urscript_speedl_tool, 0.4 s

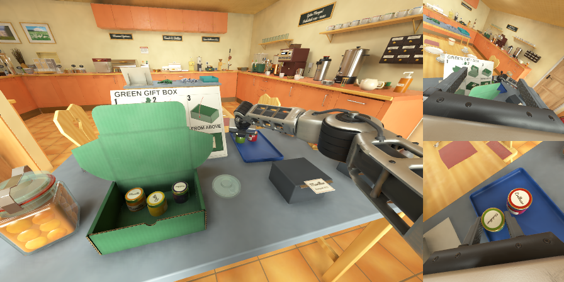R 143 322 634, 12 76 63, 98 0 -18, 47. L -275 -62 182, 44 7 90, 88 -24 -41, 110. Base. Head -12 29. Camera 1183, 0 49 87, 100 0 0

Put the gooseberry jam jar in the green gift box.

speedl(in_tool([0.024, 0.002, -0.029, 0.00, 0.00, 0.00]), a=5) # right
rq_move(170) # right
speedl(in_tool([0.000, 0.000, 0.000, 0.00, 0.00, 0.00]), a=5) # left
rq_move(0) # left
set_base([0.000, 0.000, 0.000])
set_head([0.00, 0.00])
